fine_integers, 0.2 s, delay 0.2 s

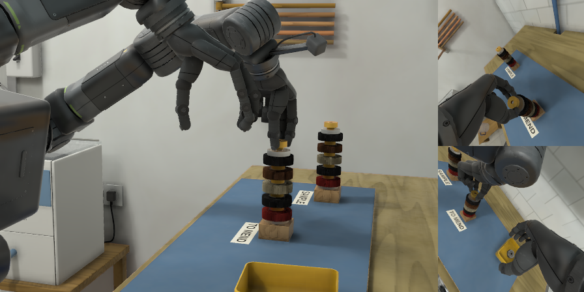R 539 -103 1120, 0 0 -100, 92 40 0, 67, tips 15 5 124, 21 87 125, 4 88 125, -12 88 122, -27 90 109. L 596 118 1060, 0 0 -100, -17 -99 0, 24, tips 15 -27 125, 24 -65 126, 7 -66 126, -10 -40 66, -21 -39 60. Camera 766 -897 1233, -26 95 -18, 96 27 1
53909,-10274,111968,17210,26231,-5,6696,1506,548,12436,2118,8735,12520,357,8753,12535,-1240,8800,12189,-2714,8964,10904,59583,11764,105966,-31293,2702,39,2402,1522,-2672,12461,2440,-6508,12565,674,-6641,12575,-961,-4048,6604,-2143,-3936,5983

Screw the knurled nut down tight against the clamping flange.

53925,-10330,111961,17209,26229,-16,6681,1517,533,12439,2114,8798,12519,361,8772,12538,-1236,8820,12190,-2708,8967,10919,59610,11812,105951,-30085,9066,46,558,1650,-4700,11797,2251,-5628,12241,545,-5668,12163,-961,-4048,6304,-2095,-3936,5726
